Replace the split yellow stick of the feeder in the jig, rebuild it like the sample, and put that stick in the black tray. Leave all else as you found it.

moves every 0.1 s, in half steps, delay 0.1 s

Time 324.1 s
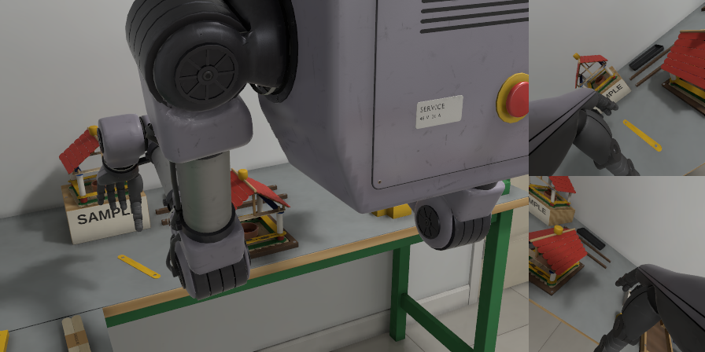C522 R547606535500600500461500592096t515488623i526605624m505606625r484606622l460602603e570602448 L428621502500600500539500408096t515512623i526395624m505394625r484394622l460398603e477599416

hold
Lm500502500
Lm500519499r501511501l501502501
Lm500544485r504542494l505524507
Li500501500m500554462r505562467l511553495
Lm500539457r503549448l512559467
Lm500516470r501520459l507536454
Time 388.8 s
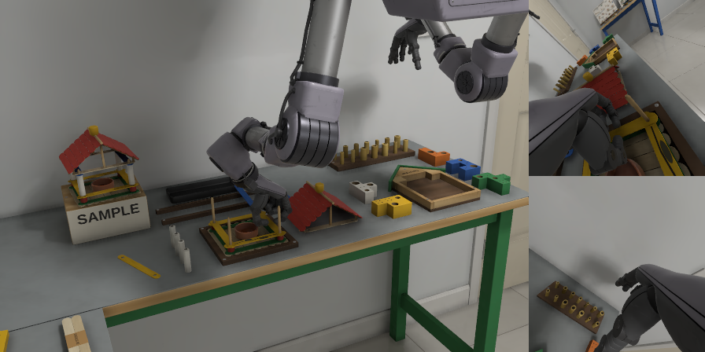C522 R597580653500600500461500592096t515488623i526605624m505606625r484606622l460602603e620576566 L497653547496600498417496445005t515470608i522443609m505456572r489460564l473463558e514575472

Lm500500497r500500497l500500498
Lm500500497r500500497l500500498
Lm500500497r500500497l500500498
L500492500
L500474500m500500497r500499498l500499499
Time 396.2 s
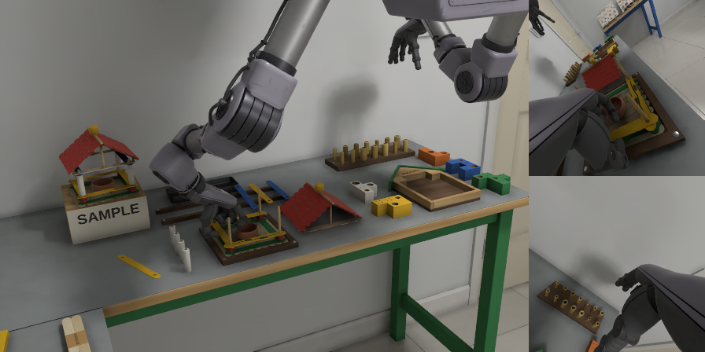C522 R597580653500600500461500592096t515488623i526605624m505606625r484606622l460602603e620576566 L469652535500600500417500445014t515474609i523433610m505457574r489460566l473463559e490564470

L498502501i499505500
Li499505500
Lt500498500i499505500
Lt500498500i499505500
Lt500501499i500501499
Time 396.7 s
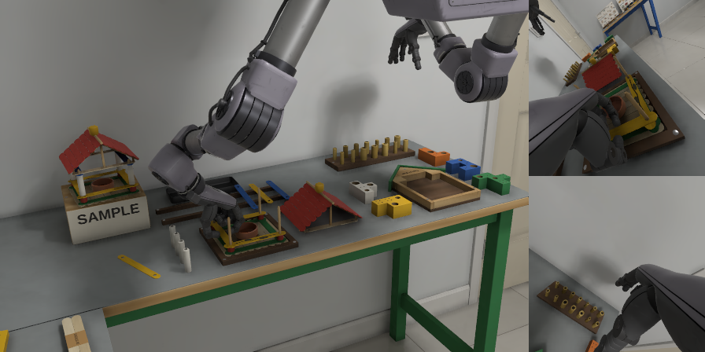C522 R597580653500600500461500592096t515488623i526605624m505606625r484606622l460602603e620576566 L469653535500600500417500445005t515469609i522441610m505457574r489460566l473463559e490564470

Lt501498498i500503498m500500498r500500499l500499499
Lt501497498m500500497r500500497l500500497
Lt501495498i500505498m500500497
Lm500500497r500500497l500500498
Lm500500497r500500497l500500498
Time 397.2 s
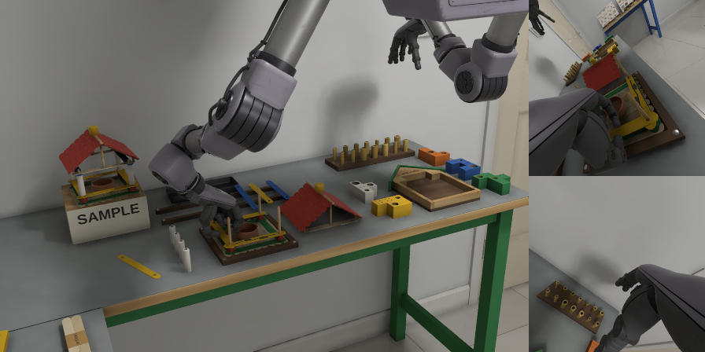C522 R597580653500600500461500592096t515488623i526605624m505606625r484606622l460602603e620576566 L468652535500600500417500445004t515469608i522443609m505456571r489460563l473463556e490564470

Lm500500497l500500498
Lm500500497r500500497l500500498
L500498500
L500484500m500500497r500499498l500499499
L500464500
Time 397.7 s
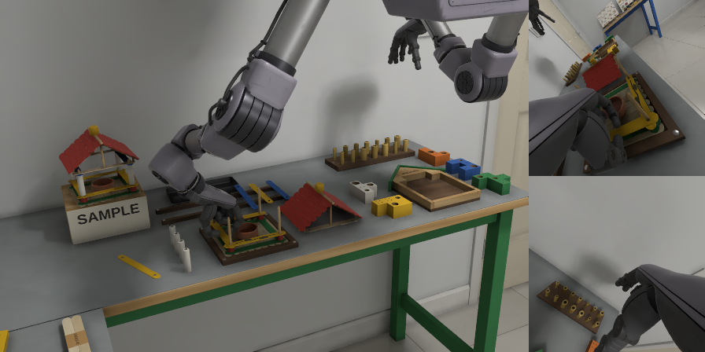C522 R597580653500600500461500592096t515488623i526605624m505606625r484606622l460602603e620576566 L469652535500600500417500445004t515469608i522443609m505456567r489460559l473462554e490564470

L499450498
L499446498m500499499r500499499l500499499
L500444500
L500442500
L500444500
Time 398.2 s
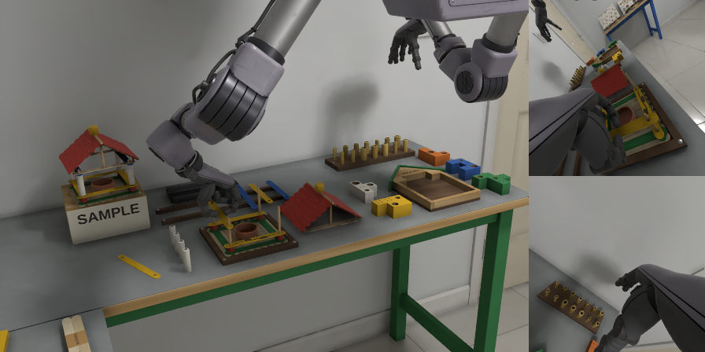C522 R597580653500600500461500592096t515488623i526605624m505606625r484606622l460602603e620576566 L468636535499600500417499445004t515469608i522443609m505455564r488458557l473461552e482554461

L498452501500498500500
L491466501500492500500
L485482502501486497500
L479494504501478497500
L472498503500472500500
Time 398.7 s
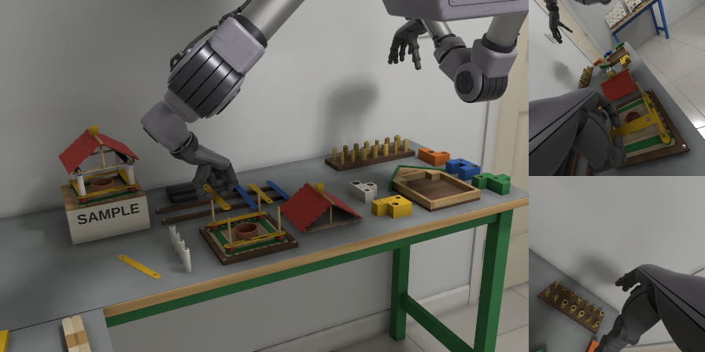C522 R597580653500600500461500592096t515488623i526605624m505606625r484606622l460602603e620576566 L466629535500600500421500439004t515469608i522443609m505455564r488458557l473461552e476545458

L464500503500466500500
L460504504500462500500
L457506506501458502500
L452510506501454502500
L450512507501450502500
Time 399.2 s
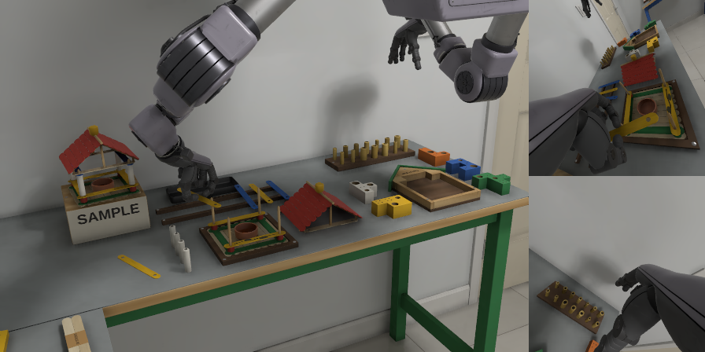C522 R597580653500600500461500592096t515488623i526605624m505606625r484606622l460602603e620576566 L456629537500600500447500415004t515469608i522443609m505455564r488458557l473461552e473540456

L448514506500450500500
L448516506500448500500
L449516508501450502500
L450518507501450502500
L452520506501452502500
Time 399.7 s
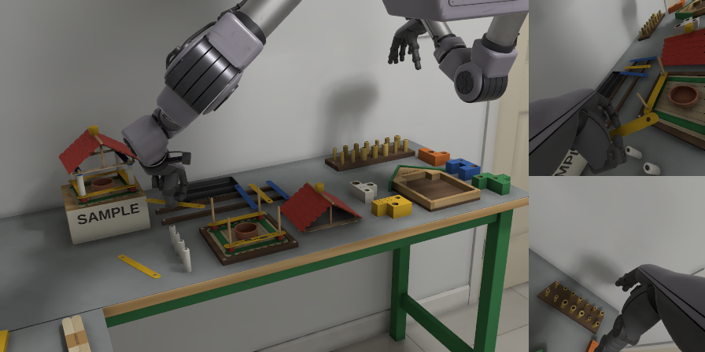C522 R597580653500600500461500592096t515488623i526605624m505606625r484606622l460602603e620576566 L442633538500600500492500400004t515469608i522443609m505455564r488458557l473461552e475543456

L455522507499456503500
L457524506499458503500
L459524506501460502500
L463526504501462502500
L465528505499466503500
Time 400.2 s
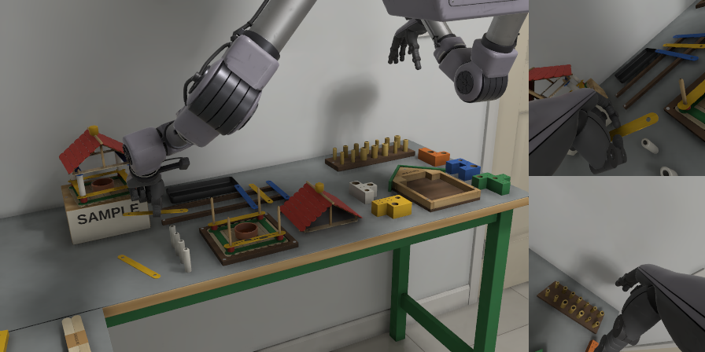C522 R597580653500600500461500592096t515488623i526605624m505606625r484606622l460602603e620576566 L430639540500600500532500405004t515469608i522443609m505455564r488458557l473461552e482553460

L468532506498470501500
L470544504498472501500
L474554504499474503500
L488560503499484503500
L497560502t500496499r500499500
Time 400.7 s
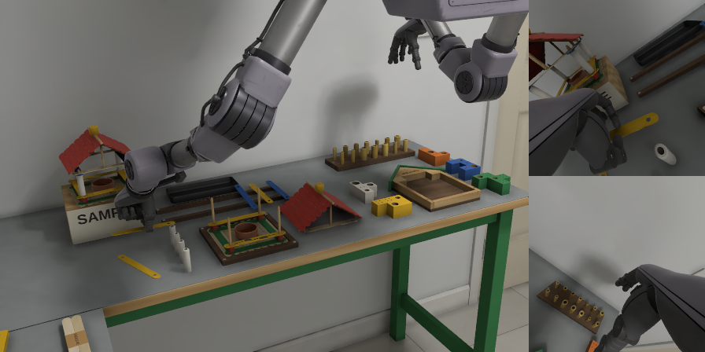C522 R597580653500600500461500592096t515488623i526605624m505606625r484606622l460602603e620576566 L422651541500600500556500417004t515469608i522443609m505455564r488458557l473461552e488563472

L500544500
L500528500500500500500
L499512498
hold
hold
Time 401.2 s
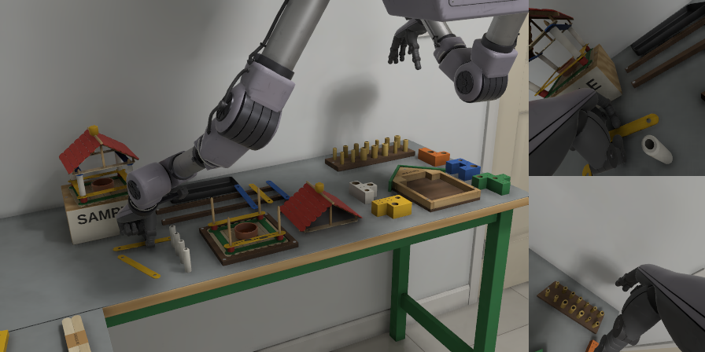C522 R597580653500600500461500592096t515488623i526605624m505606625r484606622l460602603e620576566 L422659541500600500556500417004t515469609i522444609m505455564r488457557l473461552e490567480

Lt500497499i500503499
Lt500499500i500501500
Lt500501500i500499500
hold
Lt500501500i500498500
Lt500502500i500497500m500500501r500500501l500500501
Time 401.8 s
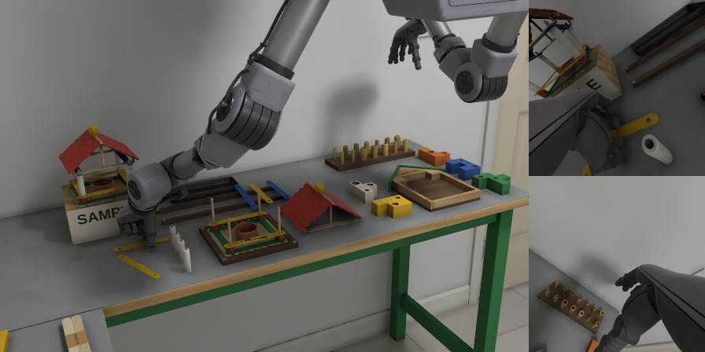C522 R597580653500600500461500592096t515488623i526605624m505606625r484606622l460602603e620576566 L422659541500600500556500417005t515469609i522443610m505455564r488457557l473461552e490567480

Lt501505500i501493500m500501505r500502504l500501504
Lt501505500i501492500m500500506r500502506l500501505
Lt500503500m500500506r500502506l500501504
Lt500500499m500500505r500501504l500501503
L500496500t500499500r500500503
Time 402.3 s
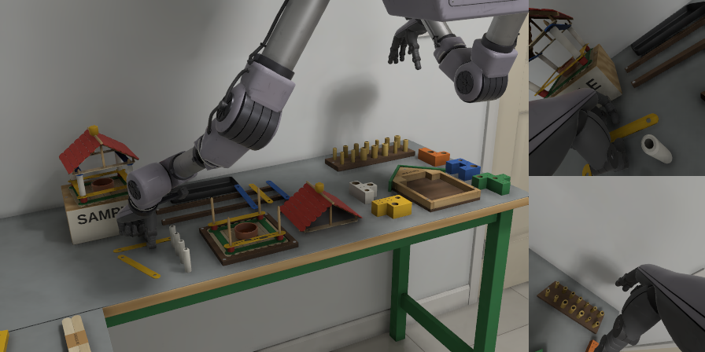C522 R597580653500600500461500592096t515488623i526605624m505606625r484606622l460602603e620576566 L422659541500600500556500417014t516474609i523434610m505456570r489460563l473462557e490567480

L500480500
L500460500m500500501r500500501l500500501
L499440498
L502432499
L520442497
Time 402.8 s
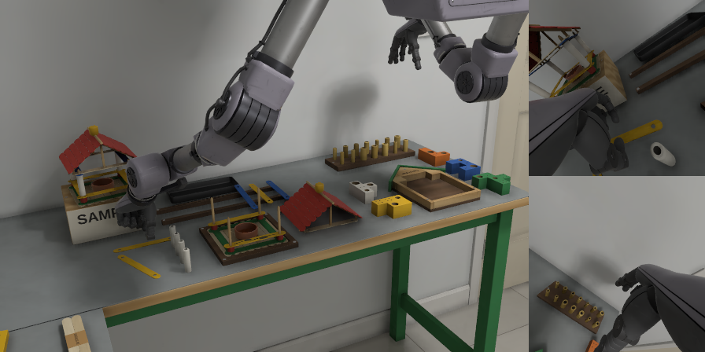C522 R598580653500600500461500592096t515488623i526605624m505606625r484606622l460602603e620576566 L422651541499600500556500417014t516474609i523433610m505456574r489460566l473463559e489564473

L541454494
L569464486
L590466482502502499500
L603470481503502501500
L603474481
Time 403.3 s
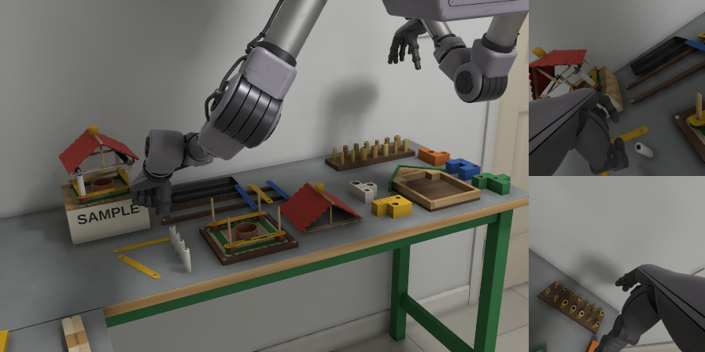C522 R597580653500600500461500592096t515488623i526605624m505606625r484606622l460602603e620576566 L438638538499600500556501417014t516474609i523433610m505456574r489460566l473463560e493557453

L605478480502500499500
L607482479503500498500
L608484478
L607488479502502499500
L607496479
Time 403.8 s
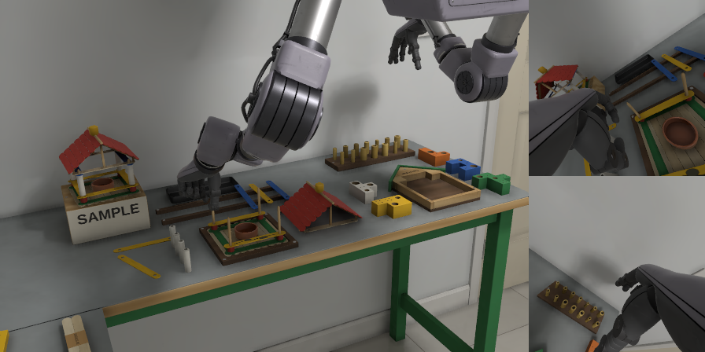C522 R597580653500600500461500592096t515488623i526605624m505606625r484606622l460602603e620576566 L464632533499600502556503417014t516474609i523433610m505456574r489460566l473463560e507555442

L599506481503502501500
L580520486
L555534490
L526550496
L509564499
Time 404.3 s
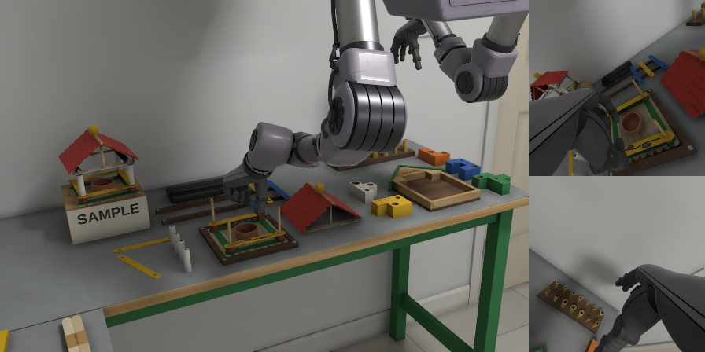C522 R598580653500600500461500592096t515488623i526605624m505606625r484606622l460602603e620576566 L487636528498600503555504416014t516474609i523433610m505456574r489460566l473463560e535558440

L500566500
L499562498
L500544500
L500526500
L498512501
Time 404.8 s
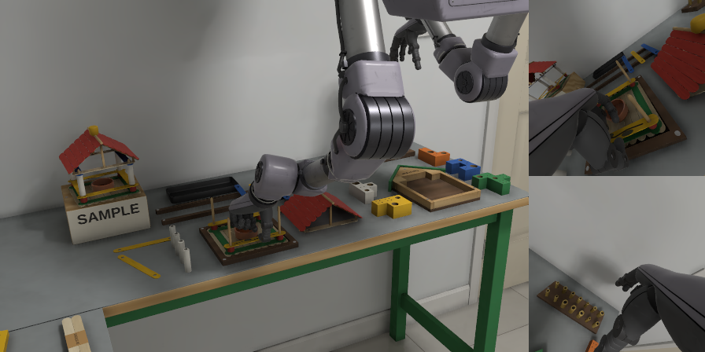C522 R597580653500600500461500592096t515488623i526605624m505606625r484606622l460602603e620576566 L488651528498600504555504416014t516474609i523433610m505456574r489460566l473463560e538564447

hold
L500500500
hold
hold
hold
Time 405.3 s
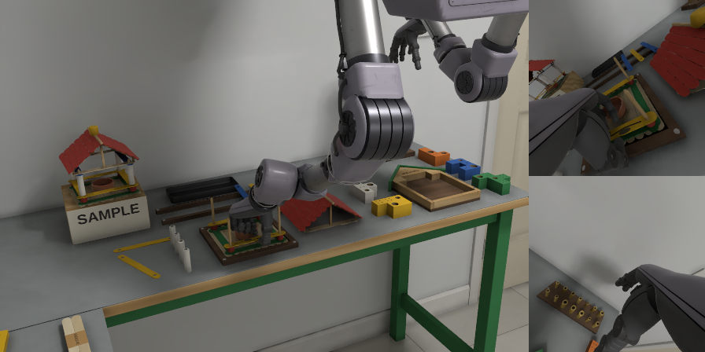C522 R597580653500600500461500592096t515488623i526605624m505606625r484606622l460602603e620576566 L488653528498600504555504416014t516474609i523433610m505456574r489460566l473463560e538564448

hold
L498500501t500497500i500503500
Lt500495500i500505500
L499500503i500505500
Li500505500
Lt500501500i500505500
Lt500503500i499505500
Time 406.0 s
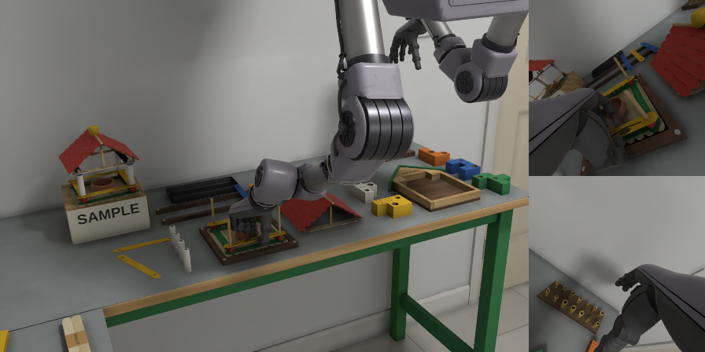C522 R597580653500600500461500592096t515488623i526605624m505606625r484606622l460602603e620576566 L488653529498600504555504416007t515469609i522439610m505456574r489460566l473463560e538564448

Li499505500
Li499505500
Lt500497499i500501499
Lt501494498i500502498m500500499r500500498l500500499
Lt501493498i500503497m500500497r500500497l500500497
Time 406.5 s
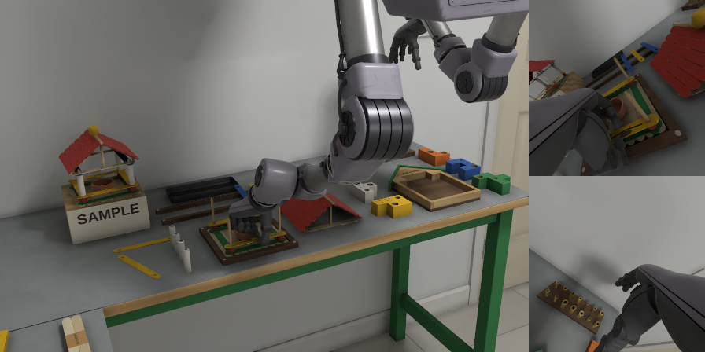C522 R597580653500600500461500592096t515488623i526605624m505606625r484606622l460602603e620576566 L488653529498600504555504416007t515472609i522445610m505456574r489460566l473463560e538564448

Li500505498r500500497
Li500505498m500500497r500500497l500500497
Lm500500497r500500497l500500498
L500498500m500500497r500500497l500500498
L500484500
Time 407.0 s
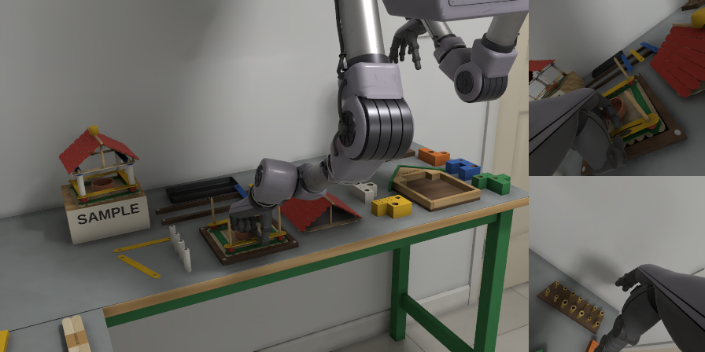C522 R597580653500600500461500592096t515488623i526605624m505606625r484606622l460602603e620576566 L488653529498600504555504416005t515470608i522444610m505456570r489460561l473463556e538564448

L500466500m500500497r500499498l500499498
L499454498
L499448498
L500444500m500499498r500499499l500499499
L501444502
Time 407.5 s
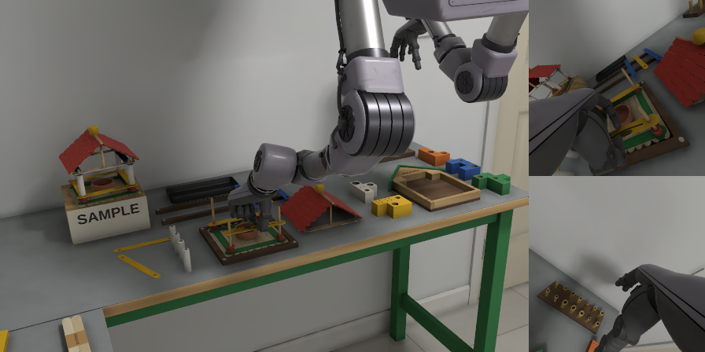C522 R597580653500600500461500592096t515488623i526605624m505606625r484606622l460602603e620576566 L488643529498600504555504416005t515470609i522445610m505456566r488459559l473462553e538561443

L501446502
L498450504
L490462518501500497500
L481478538
L471490563501500497500
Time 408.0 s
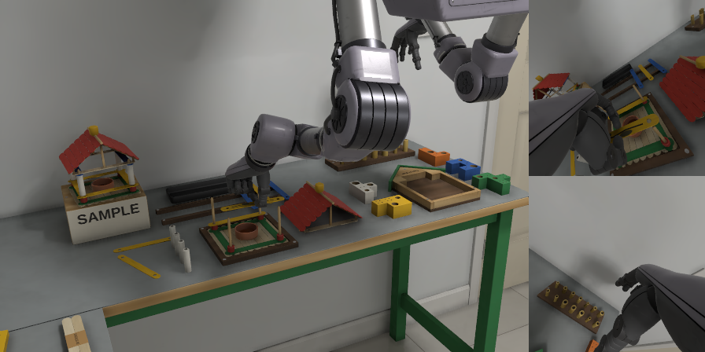C522 R598580653500600500461500592096t515488623i526605624m505606625r484606622l460602603e620576566 L487630530499600504555504416006t515470609i522445610m505455564r488458558l473461553e534557438

L462498582501502494500
L456504593500502493500
L454508597501500494500
L457512595501500494500
L456512596501502494500
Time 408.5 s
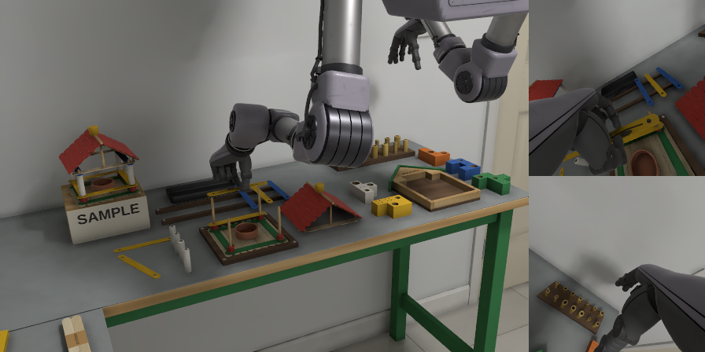C522 R597580653500600500461500592096t515488623i526605624m505606625r484606622l460602603e620576566 L477630551504600504554502416006t515470609i522445610m505455564r488458558l473461553e524570457

L454512597501502494500
L456516593501500494500
L458518592501500494500
L458518592501500494500
L456520596503500493500
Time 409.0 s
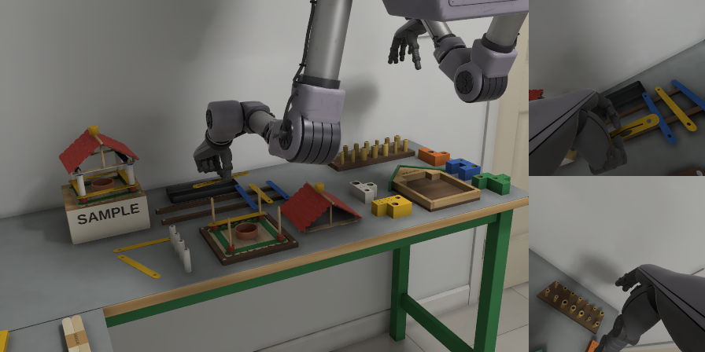C522 R598580653500600500461500592096t515488623i526605624m505606625r484606622l460602603e620576566 L466634577510599505553499416006t515470609i522445610m505455564r488458558l473461553e515578485

L456522593501500494500
L457524590501500494500
L458526592501502494500
L459530586502502496500
L464534574502500496500
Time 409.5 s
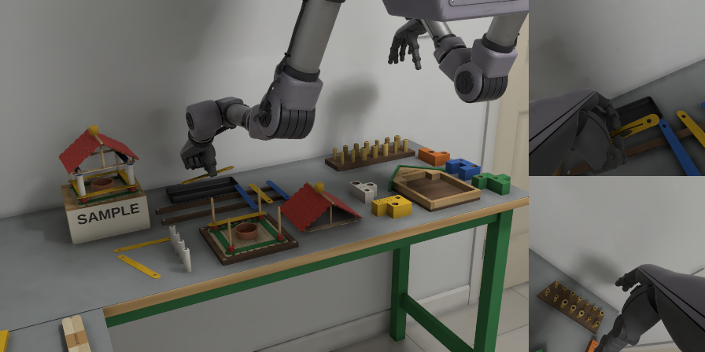C522 R597580653500600500461500592096t515488623i526605624m505606625r484606622l460602603e620576566 L454641602517598506553497415006t515470609i522445610m505455564r488458558l473461553e506574516

L477534547
L489528523
L497520507
hold
hold
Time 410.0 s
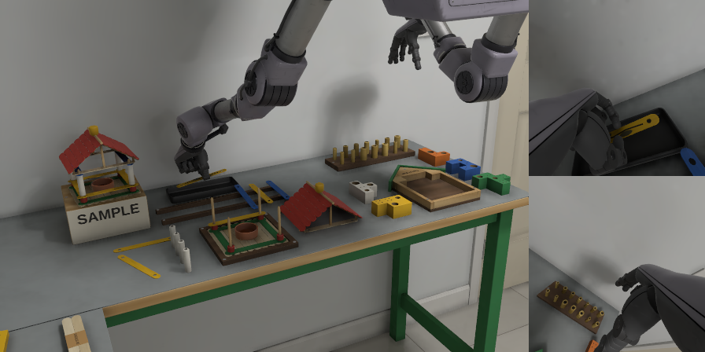C522 R597580653500600500461500592096t515488623i526605624m505606625r484606622l460602603e620576566 L449648614519598507552496415006t515470609i522445610m505455564r488458558l473461553e500564536

hold
L500500500
hold
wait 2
L500514500501498497500
L498528501500498496500
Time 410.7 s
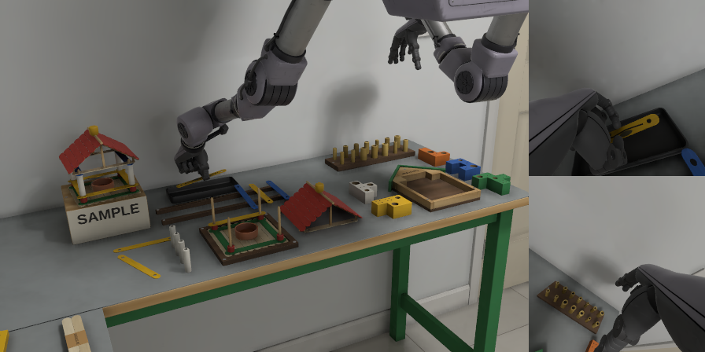C522 R597580653500600500461500592096t515488623i526605624m505606625r484606622l460602603e620576566 L448648614518598507552497415006t515470609i522445610m505455564r488458558l473461553e500564536

L497532502
L498524501
L501512497
L501504497
hold
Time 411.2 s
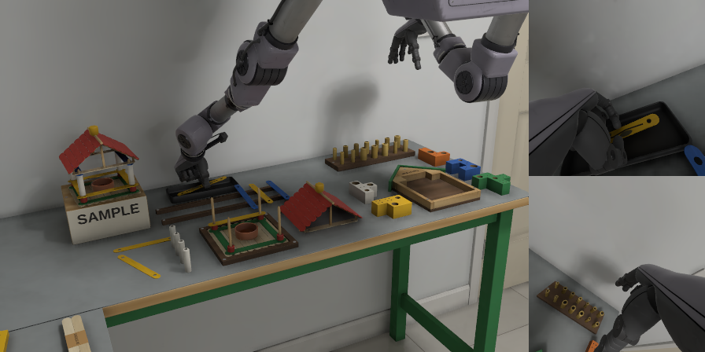C522 R597580653500600500461500592096t515488623i526605624m505606625r484606622l460602603e620576566 L448654615520598508553496415006t515470609i522445610m505455564r488458558l473461553e496556545

hold
hold
hold
Lt501497499i500502499
Lt500499500i500501500
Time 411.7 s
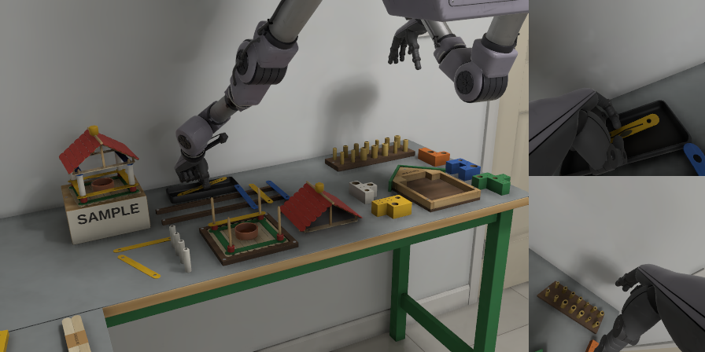C522 R597580653500600500461500592096t515488623i526605624m505606625r484606622l460602603e620576566 L448654614520598507553495415006t515470609i522445610m505455564r488458558l473461553e495555546

Lt500501500i500499500
hold
Lt500502500i500498500
Lt500503500i501493500m500501504r500501503l500501503
Lt500506501i501490500m500500506r500501505l500501504
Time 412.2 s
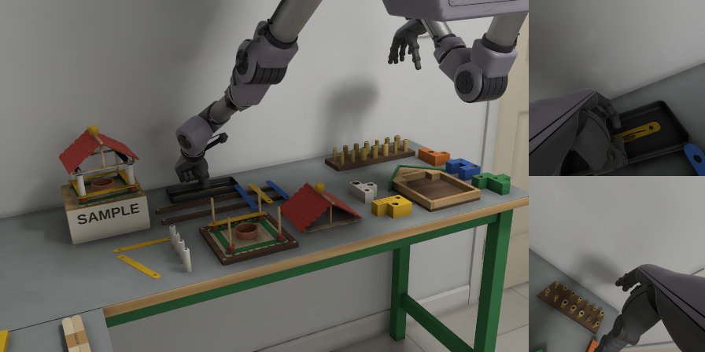C522 R597580653500600500461500592096t515488623i526605624m505606625r484606622l460602603e620576566 L448654614520598507553495415008t515472609i522443610m505455564r488458558l473461553e495555546

Lt500504500m500500506r500501506l500501505
Lt500501500m500501505r500501505l500501504
Lt500498499m500501504
L499492503
L498474501
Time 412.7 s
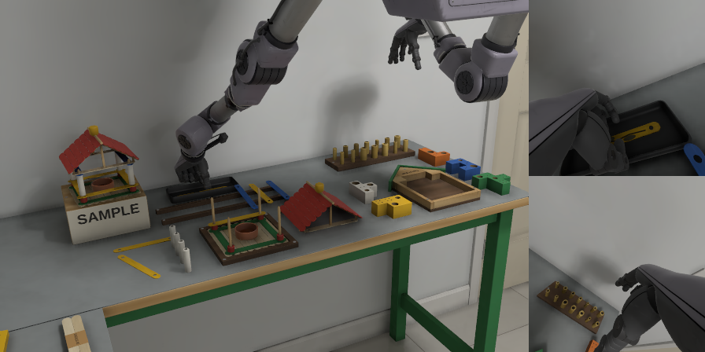C522 R597580653500600500461500592096t515488623i526605624m505606625r484606622l460602603e620576566 L448653615520598508553496415015t515475608i523433610m505457573r489460566l473463559e496557545

L501454494500498500500
L499430487500494500500
L495414480497488499500
L490412469496482500500
L490414457496476500500
